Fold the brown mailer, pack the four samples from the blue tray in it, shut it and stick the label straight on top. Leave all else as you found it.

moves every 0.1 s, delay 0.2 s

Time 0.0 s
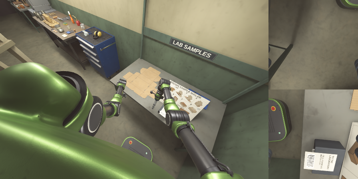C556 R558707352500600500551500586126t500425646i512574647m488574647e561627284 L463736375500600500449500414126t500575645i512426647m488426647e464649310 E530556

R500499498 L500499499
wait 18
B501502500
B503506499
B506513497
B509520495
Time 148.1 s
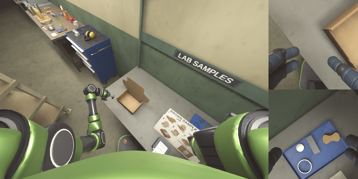C558 R692678285533594509523501403099t500441646i512558646m488558647e596649250 L441698348508599515599491507044t500531646i512470646m488470647e443657256 E500558

hold
hold
hold
hold
R498499499
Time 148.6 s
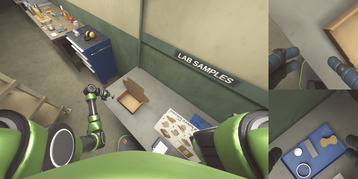C558 R695678284533594507520500402099t500441646i512558646m488558647e597648251 L441698348508599515599491507044t500531646i512470646m488470647e443657257 E500558

hold
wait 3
B501501500
B507507500
B517516500
B525523500
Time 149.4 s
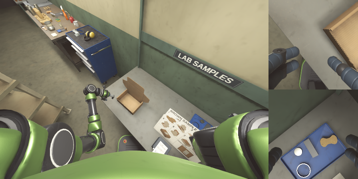C558 R694678284533594507520500402099t500441646i512558646m488558647e597648251 L441698348508599515599491507044t500531646i512470646m488470647e443657257 E500558

B525523500
B517516500
R500500500
hold
hold
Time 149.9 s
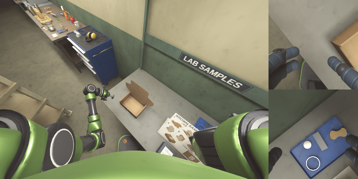C558 R695677283534594507520499402099t500441646i512558646m488558647e598648248 L442699347509599514599490507044t500531646i512470646m488470647e445657254 E500558

hold
hold
hold
hold
hold
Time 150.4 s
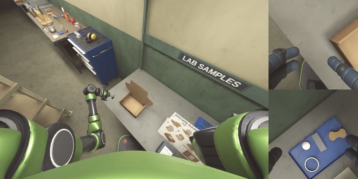C558 R694679285533594507520501402099t500441646i512558646m488558647e595649253 L440697349508599515599491507044t500531646i512470646m488470647e441657258 E500558

hold
hold
hold
hold
hold
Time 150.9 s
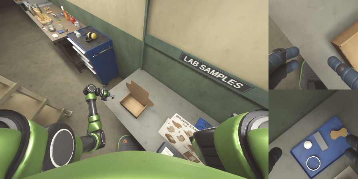C558 R694678284534594507520500402099t500441646i512558646m488558647e597648250 L441698348508599515599491507044t500531646i512470646m488470647e443657256 E500558

R499508498500507502500t500497500i500503500m500503500
R500517495501514504500
R501526492502519506500t500497500m500503500
R502528491502521507500
R502529491502522507500
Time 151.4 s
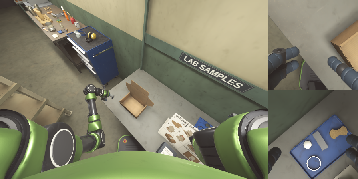C558 R695680283532595505515501401103t500439646i512560647m488559647e597649250 L441698348508599514599491507044t500531646i512470646m488470647e443657256 E500558

R502528492502522507500
R502528493501522507500 L499500499
R501528493501522507500
R502529492501522506500
R502529492502522506500
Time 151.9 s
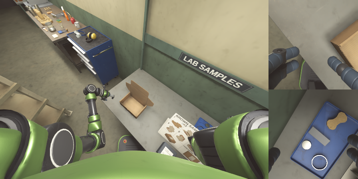C558 R695692281523597500484503401106t500438646i512561647m488561647e595649251 L441698348508599515599491507044t500531646i512470646m488470647e443657257 E500558

R502528492502522506500
R502528492502522506500
R502528492501521507500
R502528492501521507500
R502528492501521507500
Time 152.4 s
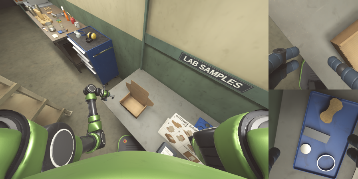C558 R696705278512599496454502411106t500438646i512561647m488561647e596649251 L441698348508599515599491507044t500531646i512470646m488470647e443657256 E500558

R501529491502522506500
R502528491502522506500
R502527492502521506500
R501519494501515504500
hold
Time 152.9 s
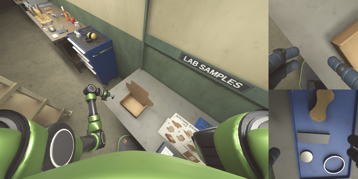C558 R697717275501600496430498429106t500438646i512561647m488561647e600647251 L441698348508599515599491507044t500531646i512470646m488470647e443657256 E500558

hold
hold
hold
hold
R493510498499500502500
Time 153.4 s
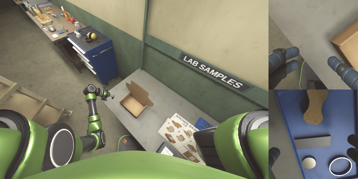C558 R697722273497600497421496438106t500438646i512561647m488561647e602646251 L441698348508599515599491507044t500531646i512470646m488470647e443657256 E500558

R487520497497500504500
R484527497497500505500
R486527497497500504500
R491524498
R494521498
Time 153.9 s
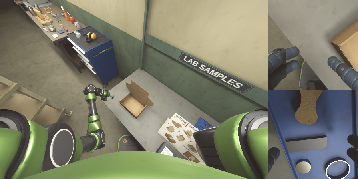C558 R694728273493600495422491439106t500438646i512561647m488561647e602646252 L441698348508599515599491507044t500531646i512470646m488470647e443657256 E500558

R498516499
R498511499
R496506497
R493503495
R491501493
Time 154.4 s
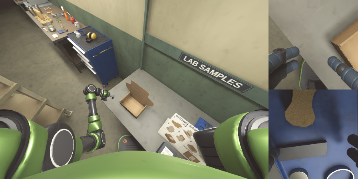C558 R692736272491599494422489439106t500438646i512561647m488561647e605644253 L441698348508599515599491507044t500531646i512470646m488470647e443657256 E500558

R490501492
R490500492
R490500492t500502500
R493496494t500503500
R496493497
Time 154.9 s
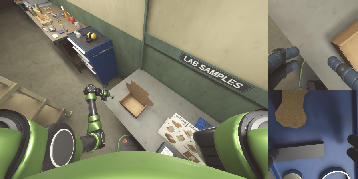C558 R690736270492600494422490439108t500436645i512561647m488561647e601646251 L441698348508599515599491507044t500531646i512470646m488470647e443657256 E500558

R500491503501501499500t500503501
R503492508502501497500t500501501
R505494512503500496500t500499500
R505496513503500495500
R504497510
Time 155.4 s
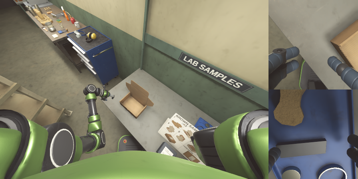C558 R689734271493600495421491439105t500439646i512561647m488561647e598648251 L441698348508599515599491507044t500531646i512470646m488470647e443657256 E500558

R501498506502500498500
hold
hold
hold
R500504499500501499500t500503500i500497500m500497500
